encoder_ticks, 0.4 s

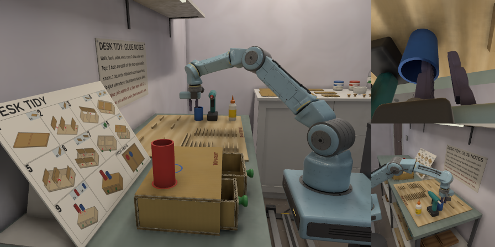R joints 46 47 20 59 -42 90 -144, 577 -379 926, 0 0 -100, 100 -1 0, 18. Torso joints 404. Base. Camera 378 915 1205, 18 -95 -26, -98 -18 -3
2566,2588,2279,2725,1571,3074,411,18,404,0,0,2048

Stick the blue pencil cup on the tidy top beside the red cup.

2563,2593,2278,2722,1571,3070,414,18,404,0,0,2048
